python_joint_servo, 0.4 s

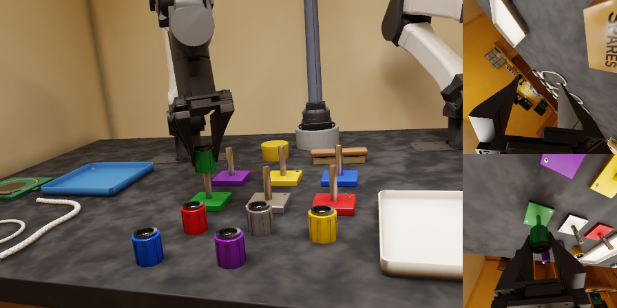R joints 22 8 105 52 89 -2, 360 -175 81, 23 12 -97, -42 91 1, 34. L joints -24 -56 156 27 65 25, 282 304 102, 83 -8 -55, -30 76 -57, 75. Camera 986 14 248, -94 -22 -25, -20 98 -10
right.servo_j([0.389, 0.133, 1.830, 0.916, 1.549, -0.042])
right.gripper.move(0.034)
left.servo_j([-0.426, -0.973, 2.725, 0.476, 1.138, 0.441])
left.gripper.move(0.075)

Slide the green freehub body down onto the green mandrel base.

right.servo_j([0.389, 0.146, 1.861, 0.874, 1.550, -0.047])
right.gripper.move(0.032)
